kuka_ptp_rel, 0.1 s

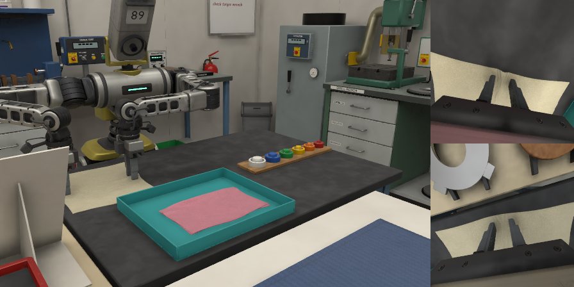R joints 121 87 -127 129 88 -85 -45, 310 -345 14, -1 0 -100, -100 6 1, 29. L joints 87 -10 -92 86 87 -89 4, 323 -139 13, 0 0 -100, 100 -6 0, 30. Torso joints 290. Base. Camera 1395 -621 473, -76 58 -30, 61 80 0

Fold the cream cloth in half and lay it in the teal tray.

R: PTP_REL {A1 -0.03, A2 -0.02, A3 0.01, A4 -0.13, A5 -0.03, A6 0.04, A7 -0.05}
R: GRIP(20.5)
L: GRIP(22.1)
